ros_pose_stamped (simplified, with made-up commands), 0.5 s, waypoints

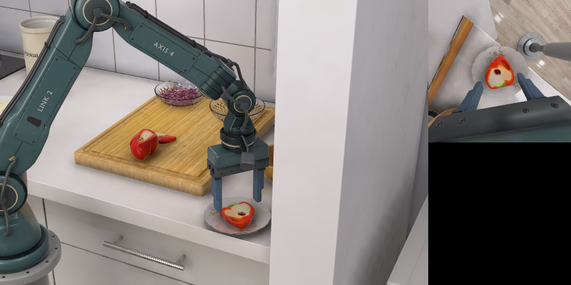R 288 -331 49, 0 0 -100, -77 64 0, 75. Camera -803 -840 799, 79 41 -46, 45 -89 -1
pose: {position: {x: 0.2878, y: -0.3306, z: 0.0491}, orientation: {x: 0.425, y: -0.905, z: 0.000, w: 0.002}}
gripper: {position: 0.0747}

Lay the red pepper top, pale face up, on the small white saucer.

pose: {position: {x: 0.2874, y: -0.3308, z: 0.1403}, orientation: {x: 0.425, y: -0.905, z: 0.000, w: 0.002}}
gripper: {position: 0.1097}
